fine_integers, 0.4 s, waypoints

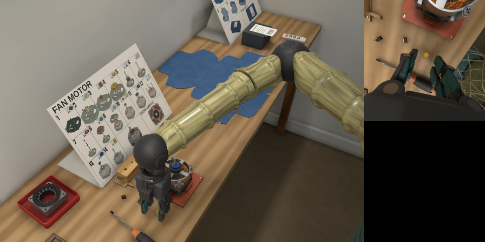R 627 -149 53, -1 0 -100, -100 -5 0, 42. Camera 277 323 921, 36 -64 -68, -87 -50 0
62654,-14855,5303,22804,-21607,-109,4179

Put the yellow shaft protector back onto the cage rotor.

62442,-14467,2037,22900,-21642,-29,4176
